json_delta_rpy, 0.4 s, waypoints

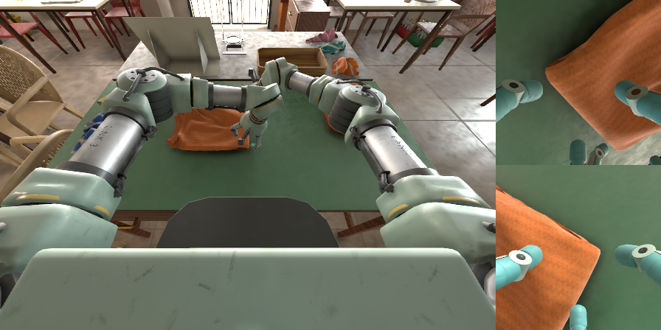R 716 5 863, 34 42 -84, 5 -90 -43, 75, tips 0 -46 147, 40 23 147, -39 22 147. L 550 1 859, 31 22 -93, -5 98 21, 75, tips 0 46 146, 39 -23 147, -39 -23 147. Base. Head 0 58. Camera 96 -1 1364, 53 0 -85, 0 -100 0

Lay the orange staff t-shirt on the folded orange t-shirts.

{"right": {"position": {"x": -0.2, "y": -5.4, "z": -26.3}, "rotation": {"roll": 0.0, "pitch": 0.0, "yaw": -0.1}, "thumb": {"thumb_x": 0.0, "thumb_y": 0.2, "thumb_z": 0.0}, "index": {"index_x": 0.4, "index_y": 0.1, "index_z": 0.0}, "middle": {"middle_x": 0.3, "middle_y": 0.4, "middle_z": 0.1}}, "left": {"position": {"x": 1.1, "y": -1.9, "z": -27.6}, "thumb": {"thumb_x": 0.0, "thumb_y": 0.4, "thumb_z": 0.0}, "index": {"index_x": 0.4, "index_y": -0.1, "index_z": 0.0}, "middle": {"middle_x": 0.1, "middle_y": 0.3, "middle_z": 0.1}}, "base": {"forward": 0.0, "left": -0.1, "turn_left": 0.0}, "head": {"pan": -0.2, "tilt": -0.1}}
